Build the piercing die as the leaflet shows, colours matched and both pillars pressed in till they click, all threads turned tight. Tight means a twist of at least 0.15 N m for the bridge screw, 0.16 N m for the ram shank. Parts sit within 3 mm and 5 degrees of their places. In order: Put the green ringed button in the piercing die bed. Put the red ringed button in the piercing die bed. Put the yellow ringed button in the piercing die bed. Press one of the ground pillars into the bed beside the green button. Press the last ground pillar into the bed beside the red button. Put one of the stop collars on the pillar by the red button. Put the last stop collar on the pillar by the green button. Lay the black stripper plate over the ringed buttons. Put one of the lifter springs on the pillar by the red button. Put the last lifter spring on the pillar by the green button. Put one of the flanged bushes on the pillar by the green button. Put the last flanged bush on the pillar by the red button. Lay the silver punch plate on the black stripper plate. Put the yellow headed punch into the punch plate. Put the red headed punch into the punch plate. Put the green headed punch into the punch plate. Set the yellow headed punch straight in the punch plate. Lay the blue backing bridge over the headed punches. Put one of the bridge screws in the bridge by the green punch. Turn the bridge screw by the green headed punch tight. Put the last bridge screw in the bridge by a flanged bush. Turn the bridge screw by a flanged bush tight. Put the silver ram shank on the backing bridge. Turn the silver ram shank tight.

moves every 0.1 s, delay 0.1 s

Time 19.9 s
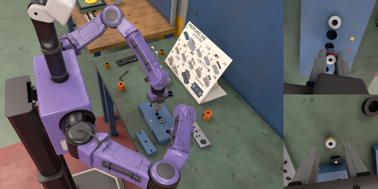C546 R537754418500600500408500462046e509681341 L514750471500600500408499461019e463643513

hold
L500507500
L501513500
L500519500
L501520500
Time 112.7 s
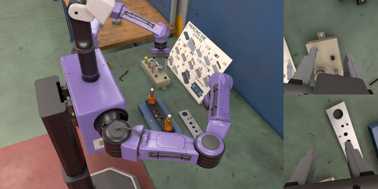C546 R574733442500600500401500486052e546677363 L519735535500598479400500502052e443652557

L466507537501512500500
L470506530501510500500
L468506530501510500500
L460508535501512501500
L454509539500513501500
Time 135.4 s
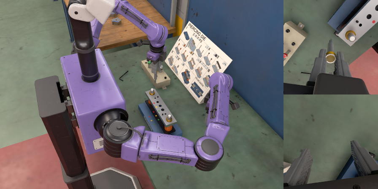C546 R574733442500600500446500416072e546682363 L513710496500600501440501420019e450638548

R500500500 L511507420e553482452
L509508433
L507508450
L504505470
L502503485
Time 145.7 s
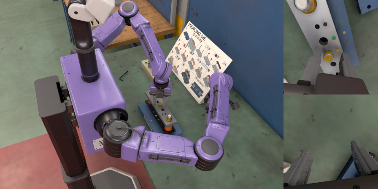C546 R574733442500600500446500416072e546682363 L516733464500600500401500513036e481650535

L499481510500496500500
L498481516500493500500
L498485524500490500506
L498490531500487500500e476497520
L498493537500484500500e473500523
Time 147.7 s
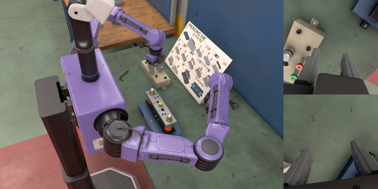C546 R574733442500600500446500416072e546682363 L513733526500600499431499428042e440657559

L494518573501469501500e476517505
L495514559501475501500
L497509539501483500500
L499505521
L500501509501496500500
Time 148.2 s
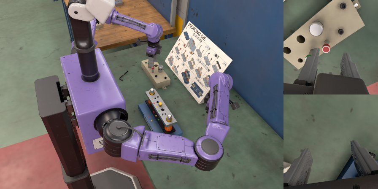C546 R574733442500600500446500416072e546682363 L511739550500600499460499408042e431664561

hold
hold
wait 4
L501500499
hold
hold
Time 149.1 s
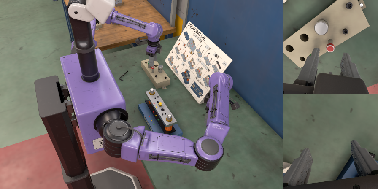C546 R574733442500600500446500416072e546682363 L511739551500600500462500408042e431664561

hold
L500505500
L500511500
L501518500
L501522500
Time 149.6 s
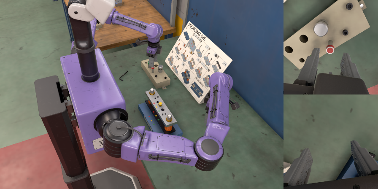C546 R574733442500600500446500416072e546682363 L512741551500600500462500408042e431664561

L501521500
L500517500
L499511500
hold
hold
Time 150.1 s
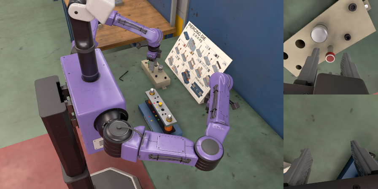C546 R574733442500600500446500416072e546682363 L512747551500600500462500408042e433665562

L500501500
L500500500500500500460
L500500500500500500460
L500500500500500500460
hold
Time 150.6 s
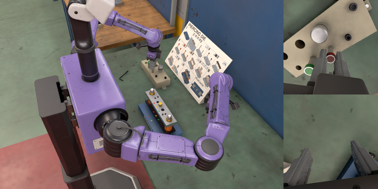C546 R574733442500600500446500416072e546682363 L512748552500600500462500408017e433665562

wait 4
L500491500
L500480500
L500463500
L500450497
L500445485500504500500e492489498
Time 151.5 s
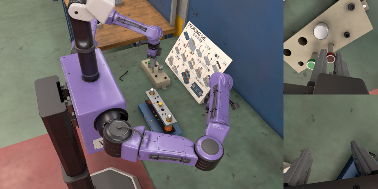C546 R574733442500600500446500416072e546682363 L512742552500600500462500408017e432664561

L501447469500508500500e498487497
L502455450500514500500
L503462435500518500500
L503468426500521500500
L503470422500522500500e527472490
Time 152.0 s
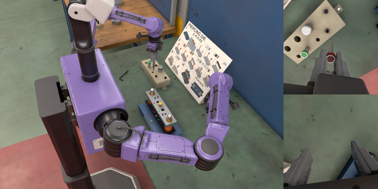C546 R574733442500600500446500416072e546682363 L512723537501600500449500414017e431658560

L503472421500522500500e532470487
L503471421499522500500e535469483
L502473421499522500500e538468479
L502473420499522500500e540468475
L502477421499522500500e543471471
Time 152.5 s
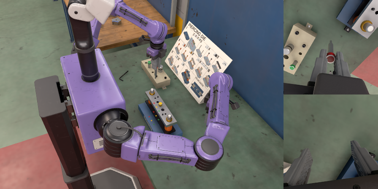C546 R574733442500600500446500416072e546682364 L513712507500600500427501432017e443647555

L503483423499521500500e543474469
L502491437499517500500e538482473
L502498451499513500500
L501506462499511500500
L501512466499510500500
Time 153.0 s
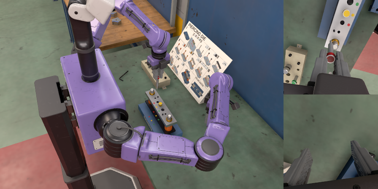C546 R574733442500600500446500416072e546682363 L514707482500600500413500451017e458637544

L501515468499509500500
L502514471500508500500
L501510479
hold
hold
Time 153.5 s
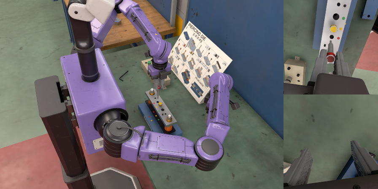C546 R574733442500600500446500416072e546682363 L514712471500600500408500461017e467636538

hold
hold
L500500500
L500501500
L500507500
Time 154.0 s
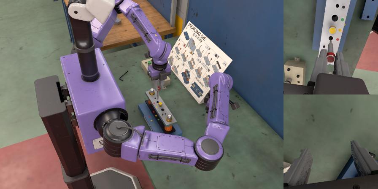C546 R574733442500600500446500416072e546682363 L514712471500600500408500461017e468636537

L500514500e506509502
L500520500
L501524500
L500529499
L500533499499500500500
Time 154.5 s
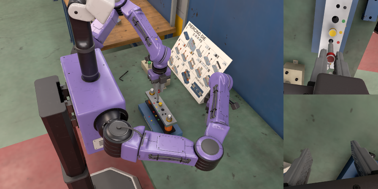C546 R574733442500600500446500416072e546682363 L514718471500600500408500461017e470639538

L499533499
L500530500
L500521500e508511500
Le504508501
hold
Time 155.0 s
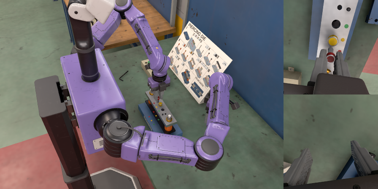C546 R574733442500600500446500416072e546682363 L514730470500600499408500461017e474644538

hold
hold
hold
L499505500
L499510501
L499514501
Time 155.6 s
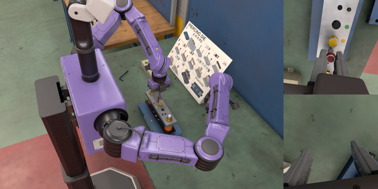C546 R574733442500600500446500416072e546682363 L514731470500600499408500461017e474644538

L499515500
L500511500
hold
hold
hold
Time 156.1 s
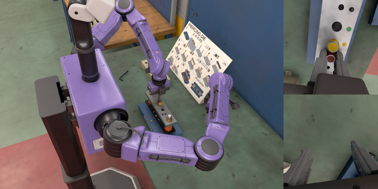C546 R574733442500600500446500416072e546682363 L514735471500600499408500461017e476646537

hold
L500500500500500500517
hold
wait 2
L499495500
L499486501
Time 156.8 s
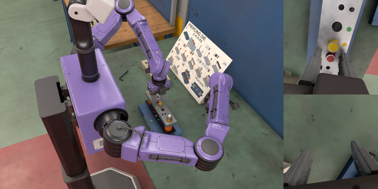C546 R574733442500600500446500416072e546682363 L514735471500600499408500461034e476646537

L499477507500499500500
L499473515500498500500e480492513
L498476523500496500512
L497482527500496500500
L497489531500495500500
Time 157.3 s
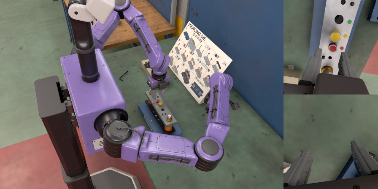C546 R574733442500600500446500416072e546682363 L514728474500600499409500459034e471644540

L497493533500495500500
L497496534500494500500
L496499533500495500500e475508518
L497501530500495500500e478509516
L497502526500496500500e482510513
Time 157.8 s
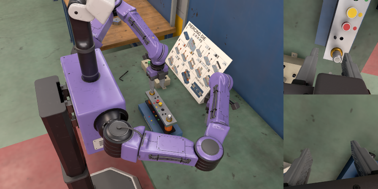C546 R574733442500600500446500416072e546682363 L513725486501600499412500453046e461644548

L498502522501496501500
L498502520501497501500
L497504526501496500500
L496507538500494500500
L495510554500491500500
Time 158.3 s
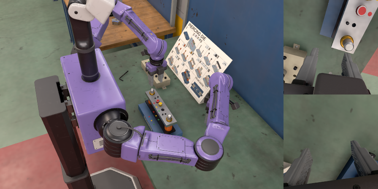C546 R574733442500600500446500416072e546682363 L512726495500600499414500449046e454647552

L493513569500489500500e456527520
L493515578501487500500e453531519
L492517583501486500500
L491517585501486500500
L491517586501486500500
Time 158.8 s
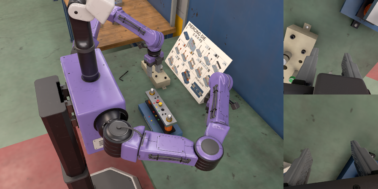C546 R574733442500600500446500416072e546682363 L511731520501600499422500437046e438657559

L491517585501486501500
L491517584501486501500
L492515576501488501500
L494512561501490500500
L496508542501493500500
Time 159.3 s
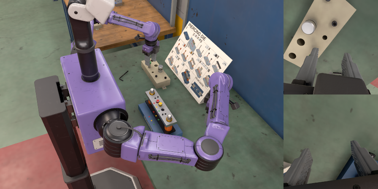C546 R574733442500600500446500416072e546682363 L508737552500600499435499424046e426665562

hold
hold
L500500503
hold
hold
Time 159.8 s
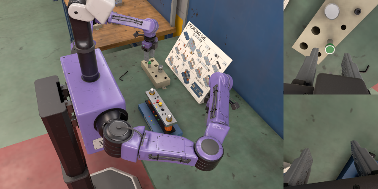C546 R574733442500600500446500416072e546682363 L507739563500600500440500420046e425667562

hold
L500505500
L501511500
L501518500e504505501
L501521501
L500521501
